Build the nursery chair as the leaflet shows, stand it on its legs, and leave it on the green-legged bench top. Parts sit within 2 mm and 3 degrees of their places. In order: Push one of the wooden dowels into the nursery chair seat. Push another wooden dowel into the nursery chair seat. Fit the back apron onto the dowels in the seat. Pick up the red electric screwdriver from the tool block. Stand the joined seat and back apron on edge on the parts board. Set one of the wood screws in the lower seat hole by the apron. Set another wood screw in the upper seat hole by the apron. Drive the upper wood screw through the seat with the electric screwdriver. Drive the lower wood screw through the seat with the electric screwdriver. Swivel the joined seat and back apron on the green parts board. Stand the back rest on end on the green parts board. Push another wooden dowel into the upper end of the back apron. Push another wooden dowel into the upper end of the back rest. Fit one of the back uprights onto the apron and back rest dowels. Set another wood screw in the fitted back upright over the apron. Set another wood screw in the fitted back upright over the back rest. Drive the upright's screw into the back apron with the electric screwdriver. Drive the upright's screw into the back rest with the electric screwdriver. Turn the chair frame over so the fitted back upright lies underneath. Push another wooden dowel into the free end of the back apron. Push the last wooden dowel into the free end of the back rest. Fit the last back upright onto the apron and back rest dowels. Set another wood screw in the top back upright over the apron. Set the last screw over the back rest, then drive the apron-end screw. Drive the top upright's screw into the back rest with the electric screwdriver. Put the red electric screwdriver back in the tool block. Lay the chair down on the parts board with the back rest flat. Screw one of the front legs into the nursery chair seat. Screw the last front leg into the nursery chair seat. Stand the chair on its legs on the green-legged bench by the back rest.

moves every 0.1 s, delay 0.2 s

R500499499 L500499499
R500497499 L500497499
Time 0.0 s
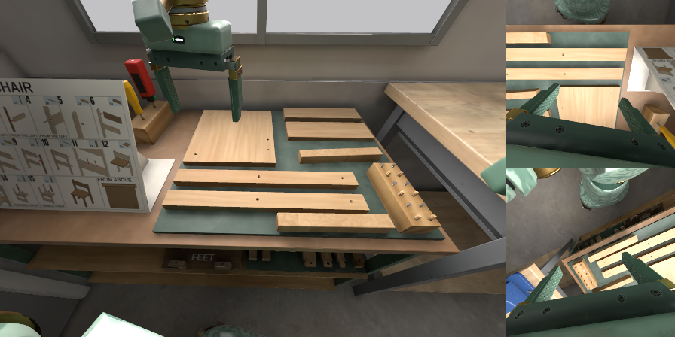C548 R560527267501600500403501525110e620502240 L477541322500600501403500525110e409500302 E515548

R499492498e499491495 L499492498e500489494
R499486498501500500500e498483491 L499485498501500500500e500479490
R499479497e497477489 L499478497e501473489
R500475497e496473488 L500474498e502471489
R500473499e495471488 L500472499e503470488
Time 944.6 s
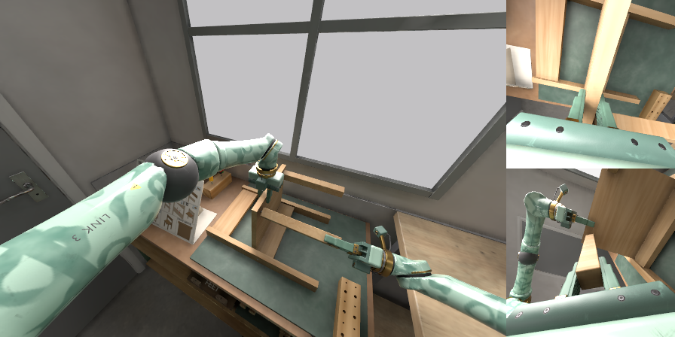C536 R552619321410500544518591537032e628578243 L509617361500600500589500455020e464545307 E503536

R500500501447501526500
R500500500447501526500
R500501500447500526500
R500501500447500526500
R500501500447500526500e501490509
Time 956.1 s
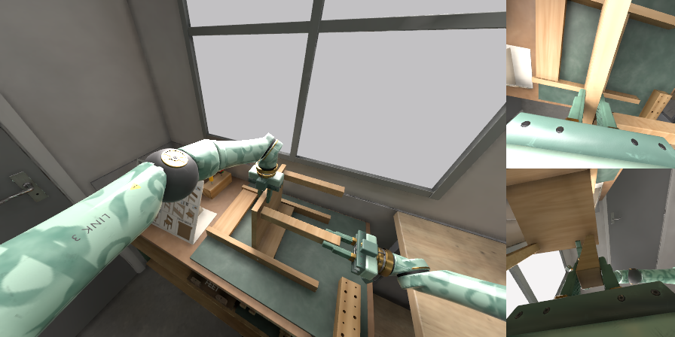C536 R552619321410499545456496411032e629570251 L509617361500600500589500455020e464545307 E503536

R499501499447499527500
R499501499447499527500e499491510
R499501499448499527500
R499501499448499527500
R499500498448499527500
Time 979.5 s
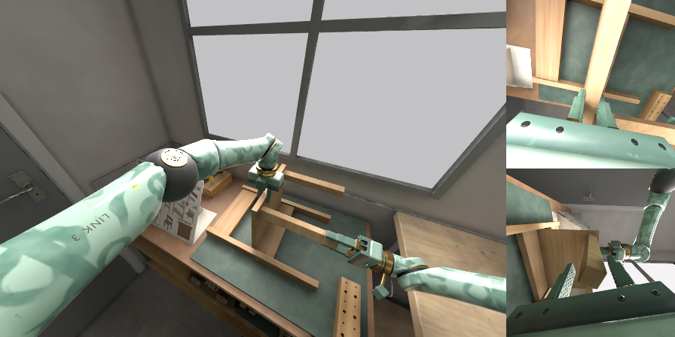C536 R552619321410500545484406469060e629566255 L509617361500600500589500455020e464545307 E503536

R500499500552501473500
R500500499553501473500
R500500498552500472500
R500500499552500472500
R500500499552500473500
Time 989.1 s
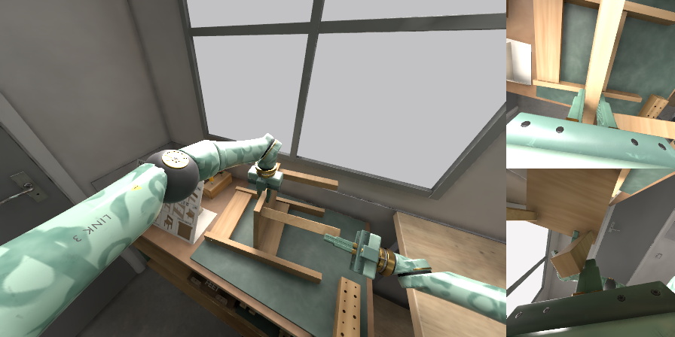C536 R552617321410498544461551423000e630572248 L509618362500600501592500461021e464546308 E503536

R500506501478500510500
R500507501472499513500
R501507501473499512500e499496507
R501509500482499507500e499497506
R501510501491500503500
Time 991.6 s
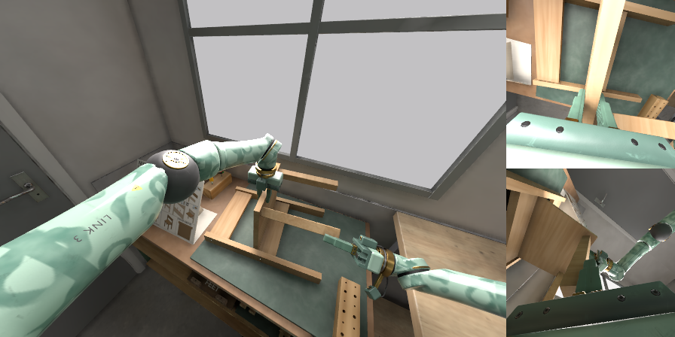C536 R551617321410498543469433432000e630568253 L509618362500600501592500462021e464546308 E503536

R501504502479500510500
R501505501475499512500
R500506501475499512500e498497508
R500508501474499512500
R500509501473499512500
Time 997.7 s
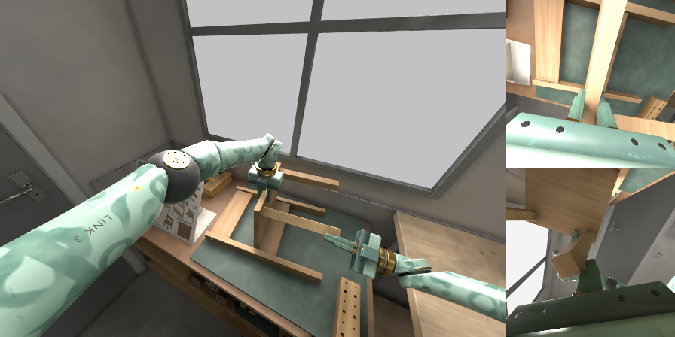C536 R551616321410497544461549422000e630572248 L509618363500600501592500462020e464546307 E503536

R500507499488500504500
R500507499478500509500
R499507499473499512500
R499509499473499512500
R500510499473499512500
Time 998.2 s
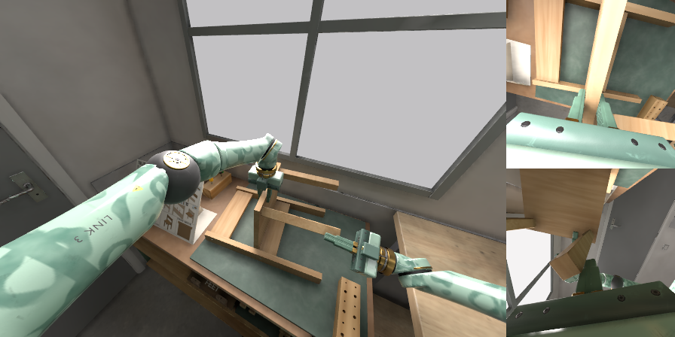C536 R552616321410497544458535416000e630571249 L509618363500600501592500462020e464546307 E503536

R500510500473499512500
R499500500503500498510 L499500500500500500500
R499501500513501493505
hold
hold
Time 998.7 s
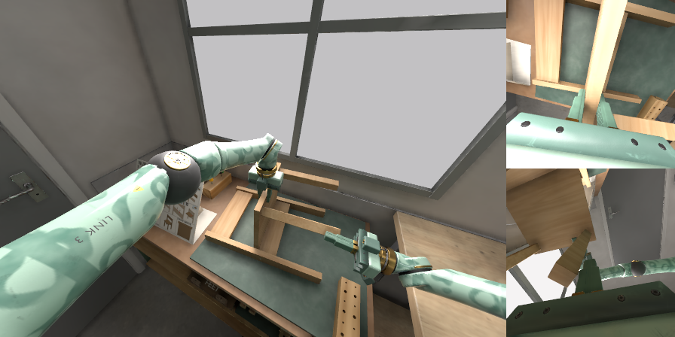C536 R551615320410497543457502410010e630570250 L509618363500600501593500463020e465546307 E503536

hold
R500499499490499505500
R500499500480499510500
R500500500476499512500
R500500499476499512500
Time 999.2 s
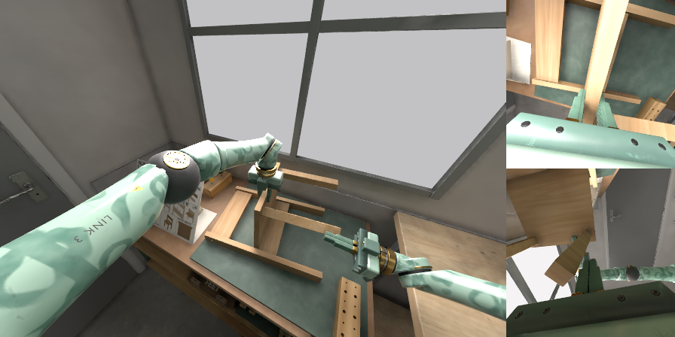C536 R551615321410497544456504410000e630570249 L509618363500600501593500464020e464546307 E503536

R500500499476499512500
R500500500476499512500
R499499500476499512500
R499500500478499512500
R500500500486500507500
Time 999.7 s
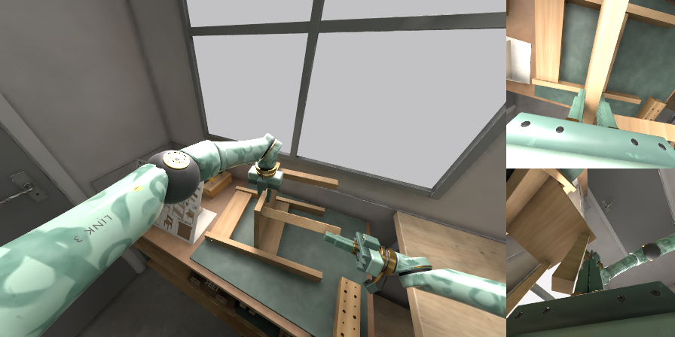C536 R552615321410497544462457418000e630568251 L509618363500600501593500464020e464546307 E503536

hold
R500499499499500500500
hold
hold
R500500500493500504500
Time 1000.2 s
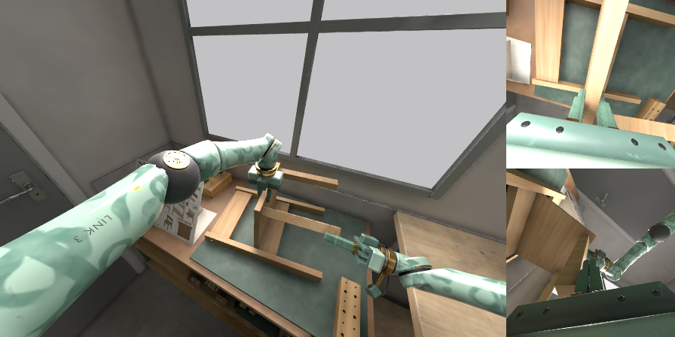C536 R552615321410497544468436430000e630568252 L509618363500600501593500464020e464546307 E503536

R500500500486499508500
R499499500483499509500e499496506
R499499500483499509500
R500500500482499509500
R500501500483499508500
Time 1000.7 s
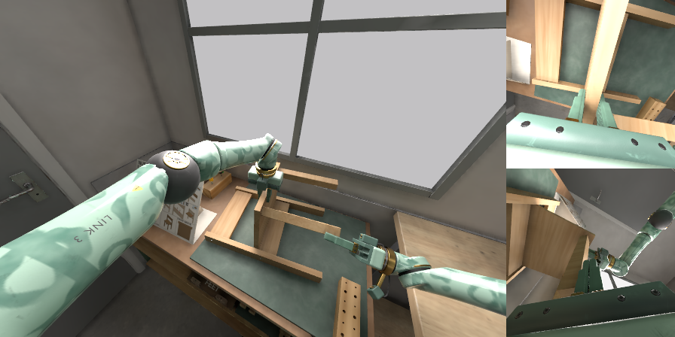C536 R551615321410497544475421444000e630567253 L509618363500600501593500464020e464546307 E503536

R500499500489500505500
hold
hold
hold
R500500500501500500540
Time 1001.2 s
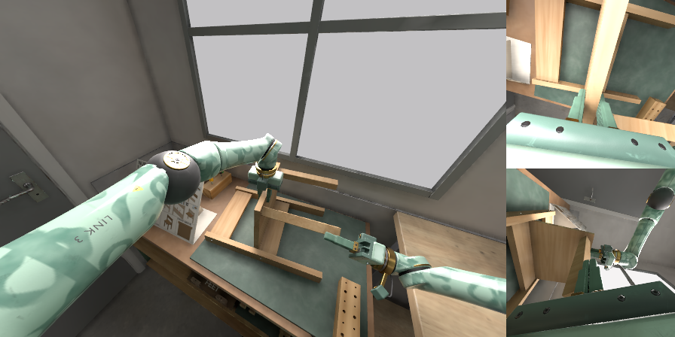C536 R551615321410497544484410461000e630566254 L509618363500600501593500464020e465546307 E503536

R500500499501500500540
R500502500500500499540
R501513502497500499524
R501502503500500500500 L501501502500500500500
R501503504499500501487 B500500500
hold
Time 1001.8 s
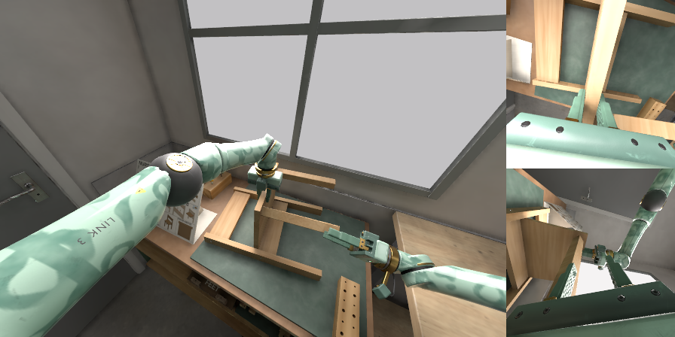C536 R551610321410495543484411457056e631564254 L509618364500600502594501465021e466547308 E503536

hold
hold
R501500500490499505460
R501500500481498510460
R500500501476498512488
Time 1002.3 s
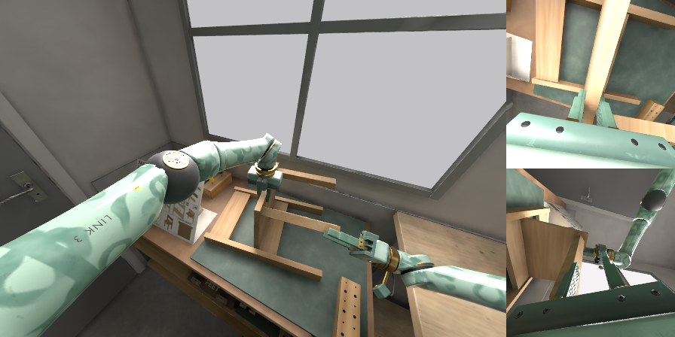C536 R551611321410494544485411458042e631565253 L509618363500600502595500468020e465546308 E503536

R500500501476498512500
R500500501476498512500
R501500501476498512500
R501500501476499512500
R501501501477499512500
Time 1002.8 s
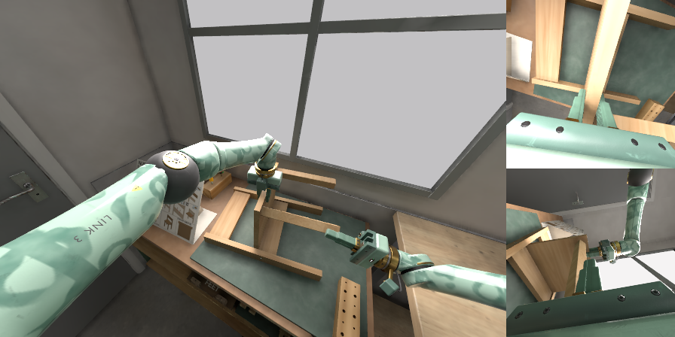C536 R551611320410495543504400496000e631563254 L509618363500600502595500468020e464546308 E503536

R500500501486499508500
hold
R501500501499500500500
hold
hold
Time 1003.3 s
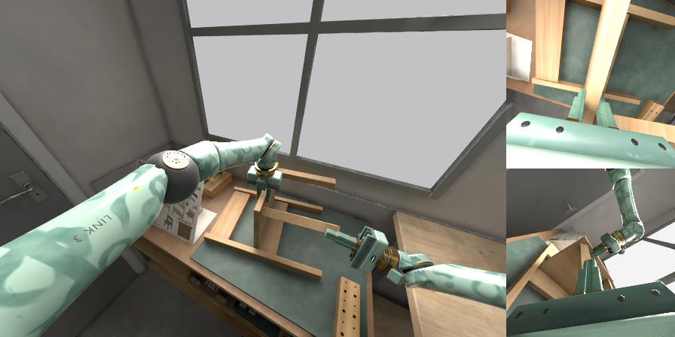C536 R551611321410494543519405526000e631562255 L508618363500600502595500468020e464546308 E503536

hold
hold
R501501501
R501501502
R501501502
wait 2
R501501501490499505500
R501501501481499510500
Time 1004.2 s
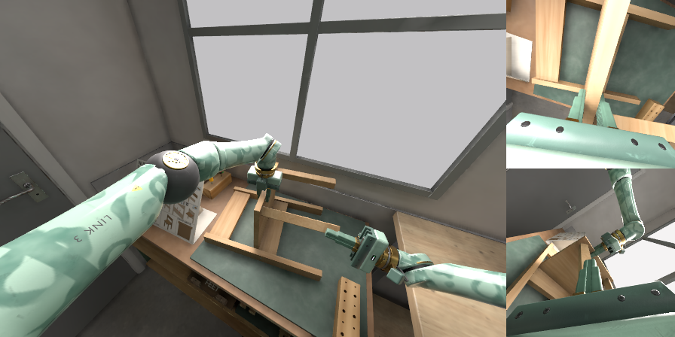C536 R552611321410495543518405526000e631562255 L508618363500600502595500468020e464546308 E503536

R500500501476498512500e499495506
R500500501476498512500
R501500501476498512500
R501500501476499512500
R501500501476499512500
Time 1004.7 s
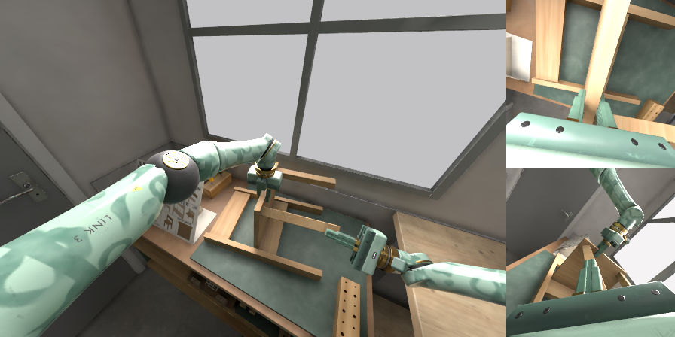C536 R551611321410495543530422554000e630561257 L508618363500600502595500468020e464546308 E503536

R500501501478498512500
R500500501486499508500
hold
R501500501499500500500
hold
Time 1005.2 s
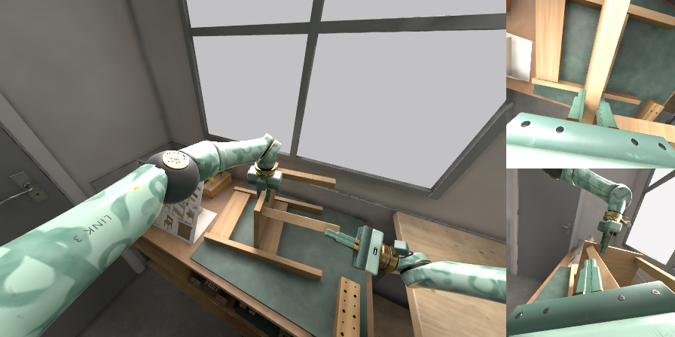C536 R551611321410494543541455579000e630560259 L508618363500600502595500468020e464546308 E503536

R501501501
R501501501499500501500
R501500501491499505500
R501500501481499509500
R501500501477499512500e498494506
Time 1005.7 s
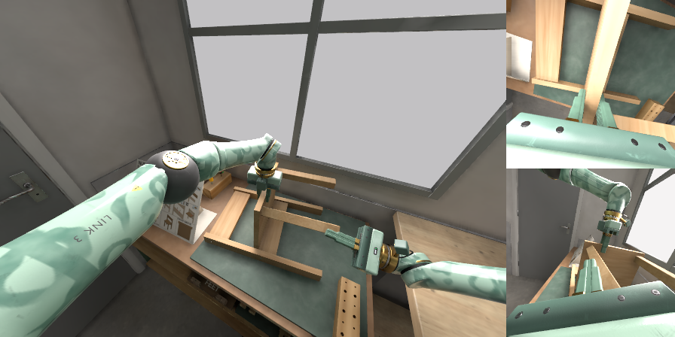C536 R551611321410494543541456580000e630560259 L508618363500600502595500468020e464546308 E503536

R500501500476498513500
R499500501476498513500e491484523
R499501501478499511500e487478531
R500500502487500507500
Re495495509
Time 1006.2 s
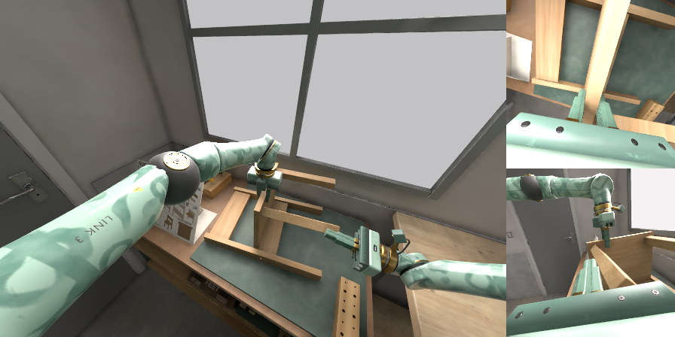C536 R551612321410494543543499590000e628556264 L508618363500600502595500468020e464547308 E503536

R501501500
hold
hold
hold
R500501501499500500500
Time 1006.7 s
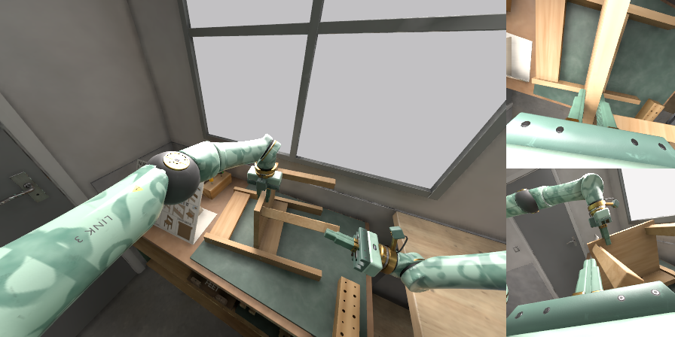C536 R551612321410493544543512590000e625552270 L508618363500600502595500468020e465547308 E503536

hold
hold
hold
R501500500500500501540
R501500500500500501540
R501501501500500500540
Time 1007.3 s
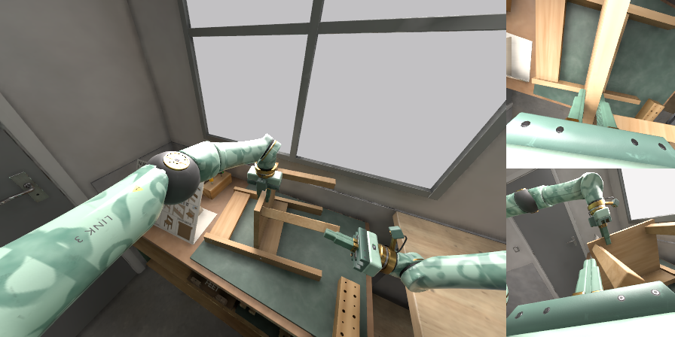C536 R551612321410494544543512589000e625552270 L508618363500600502595500468020e465547308 E503536

R501500501500500500520
R501501502
hold
R501501502510501494500e505506491
R501501502528503485500e510513480
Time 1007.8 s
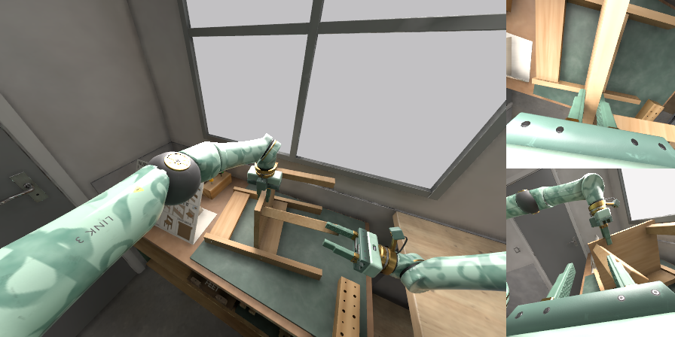C536 R551611320410493544543512590060e625552270 L508618364500600502595500468020e465547308 E503536

R501500501542504478500e511518475
R502500500547504475500
R502500500548503475500
R501500500548503476500
R500501500548504476500
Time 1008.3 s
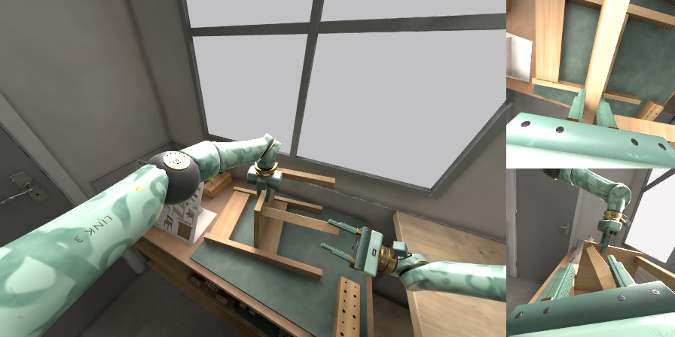C536 R551612321410494544540447574060e629558262 L508618363500600502595500468020e465547308 E503536

R501501500548504475500
R501500500548504475500
R500500500548504476500
R500500500547504476500
R501500500547504475500
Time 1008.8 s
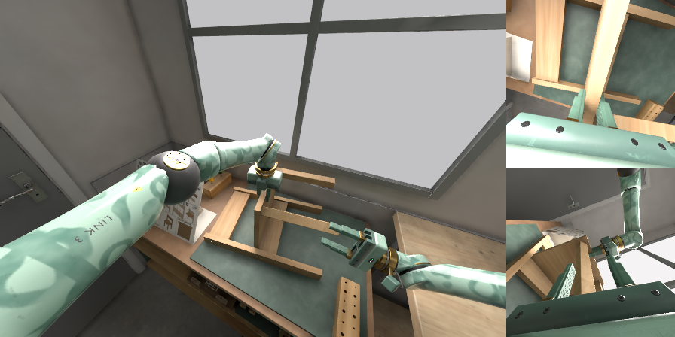C536 R551612321410493544507400499060e630562257 L508618363500600502595500468020e465546308 E503536

R501500500548504475500
R501500501548504475500
R502496503549504476500
R500491502551503476500e500503496 L498502498
R499489501541503482460e501500497
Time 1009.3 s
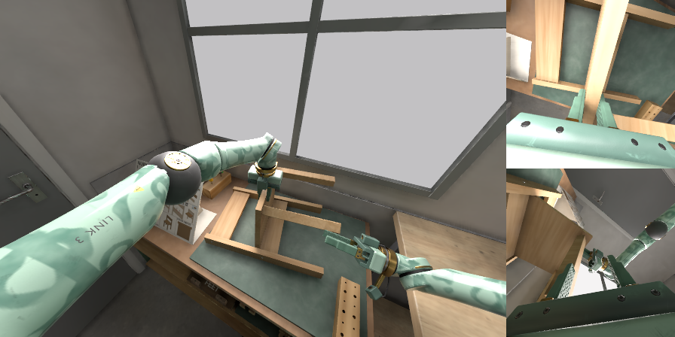C536 R551614320410496544467441426061e630566252 L509617363501600502595500469020e464546307 E503536

R500487502523502492460
R500497499508501497461
R500499500
hold
R500500500
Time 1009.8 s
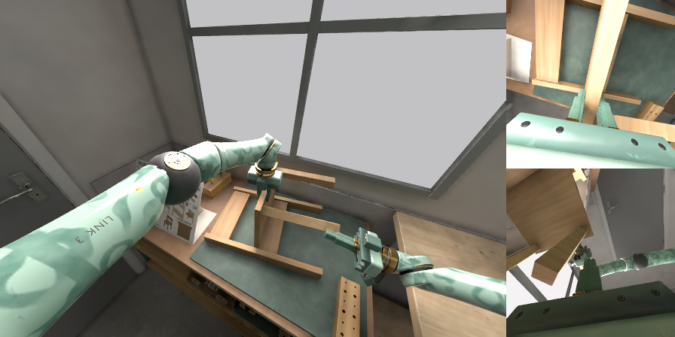C536 R551612320410494544457487410000e631567251 L509618364500600502595500468020e465547307 E503536

R500500500495500503500
R500500500487499507500
R499499499481498510500
R499499499479498511500
R500499500483499508500
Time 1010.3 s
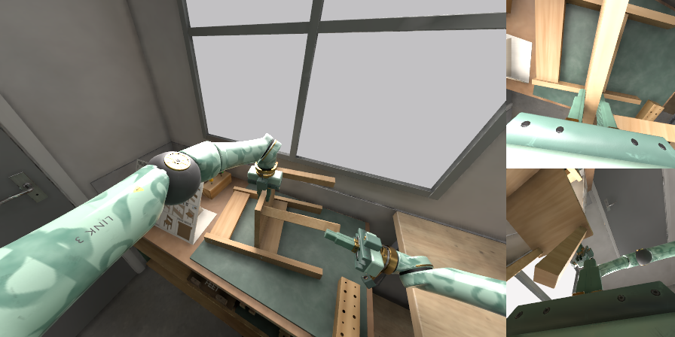C536 R551612321410494544459474413000e631567251 L509618364500600502595500468020e465547307 E503536

R500500500491499504500
hold
hold
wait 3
R499499499
hold
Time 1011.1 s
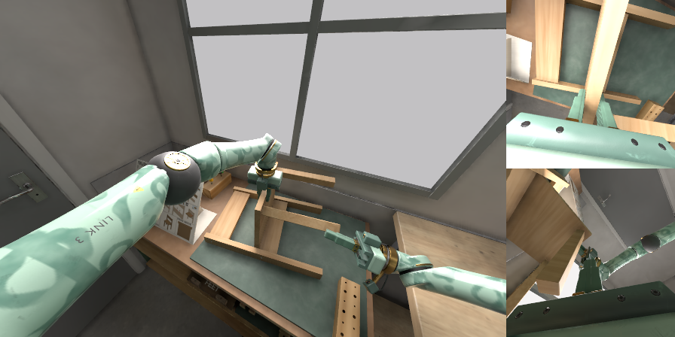C536 R551612320410494543464454419000e631566252 L509618364500600502595500468020e465547307 E503536

hold
hold
R500500499491500505500
R500500499481499510500
R500499500476498512500
R499499500476498512500
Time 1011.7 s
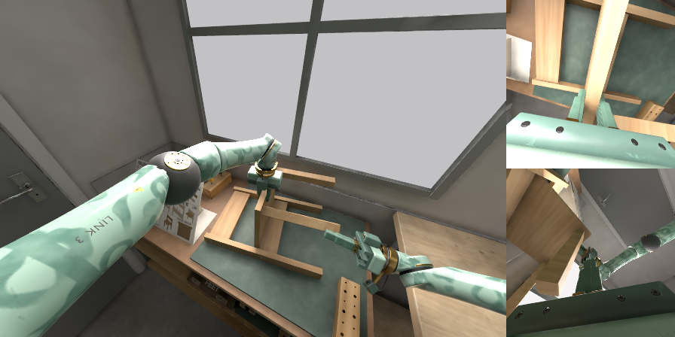C536 R551611320410494544465449421000e631566252 L509618364500600502595500468020e465547307 E503536

R499500500476498512500
R500500500476498513500
R500499500476498513500
R500499499478498511500
R500499499486499507500
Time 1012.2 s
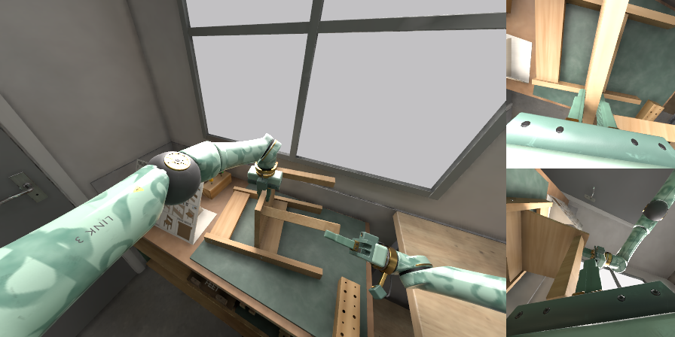C536 R551611320410494544482415451000e631565253 L509618364500600502595500468020e465547307 E503536

R500500500
hold
hold
R500499500491499505500
R500499500481498510500e499495506
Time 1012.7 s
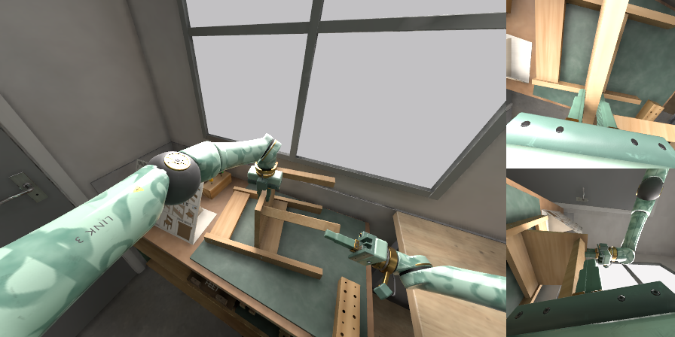C536 R551611320410494544492405470000e631564254 L509618364500600502595500468020e465547307 E503536

R500500500476498512500
R500500500476498512500
R500500499476498512500
R500499500477498512500
R499499500477499512500
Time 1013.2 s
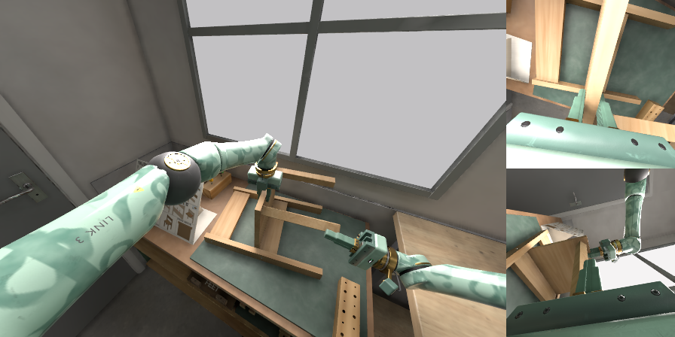C536 R551612320410494543508400501000e630562256 L509618364500600502595500468020e465547307 E503536

R499499500478499512500
R500500499486499507500
R500500499494499503500
hold
hold
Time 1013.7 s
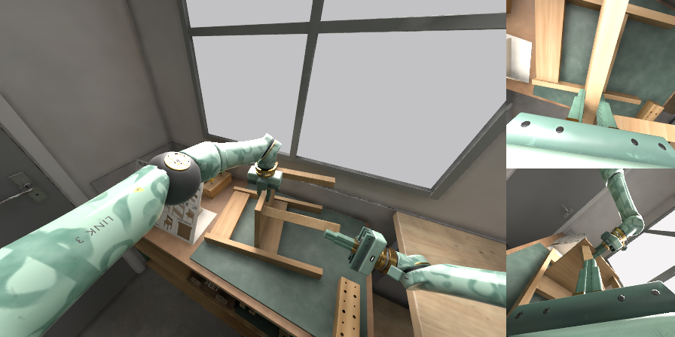C536 R551611320410493544525411538000e630561257 L509618364500600502595500468020e465547307 E503536

R500500500491499504500
R500500500481499509500
R500499500477499512500
R500500500477498513500
R500499500476498513500e498495507
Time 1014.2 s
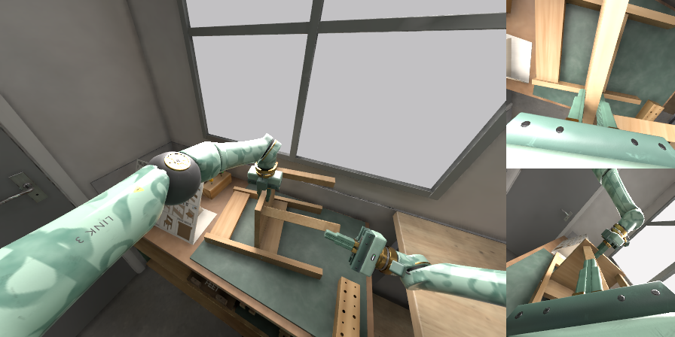C536 R551611320410494544530419551000e630560258 L509618364500600502595500468020e465547307 E503536

R500499500476498512500
R500499500476498512500
R499500500478498511500
R499500499486499507500
hold
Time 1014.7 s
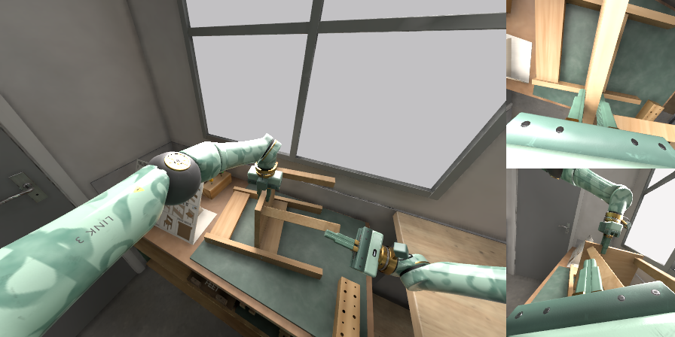C536 R551611320410493544542457580000e629558261 L509618364500600502595500468020e465547307 E503536

hold
hold
R500500500493499504500
R500500500486499508500
R500499500483499509500
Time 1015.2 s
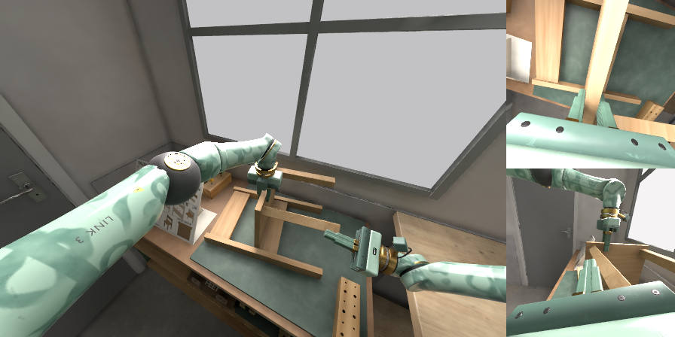C536 R551611320410494544544470585000e629558261 L509618364500600502595500468020e465547307 E503536

R500500500482499509500e498495506
R499500500482498509500e494489515
R499499500484498509500e489483524
R500499500490499505500
hold
